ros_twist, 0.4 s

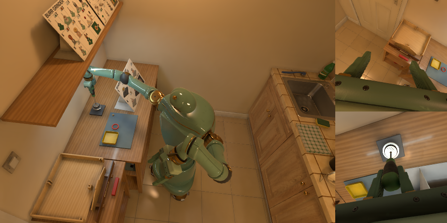R 319 -749 1025, 1 1 -100, -79 -61 -1, 29. L 532 205 1417, 57 -34 -75, -51 -86 0, 85. Camera 761 433 2195, -49 -41 -77, -71 70 7

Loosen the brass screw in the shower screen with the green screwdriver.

right_twist: {linear: {x: 0.004, y: -0.004, z: 0.000}, angular: {x: -0.01, y: -0.01, z: 2.20}}
right_gripper: {position: 0.000}
left_twist: {linear: {x: 0.000, y: 0.000, z: 0.000}, angular: {x: 0.00, y: 0.00, z: 0.00}}
left_gripper: {position: 0.085}
